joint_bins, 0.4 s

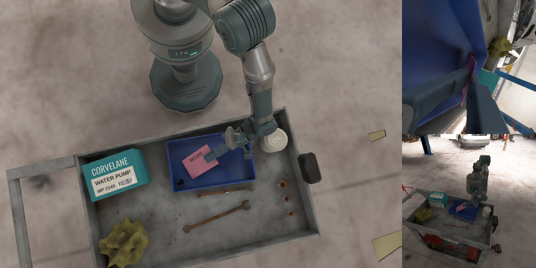R joints -19 54 99 105 -64 61, 630 -18 973, 28 -83 -49, 14 -47 87, 2. Torso joints 279. Camera 648 -55 1953, -11 3 -99, 24 97 0

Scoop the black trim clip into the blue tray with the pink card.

133 118 131 140 143 112 0 128
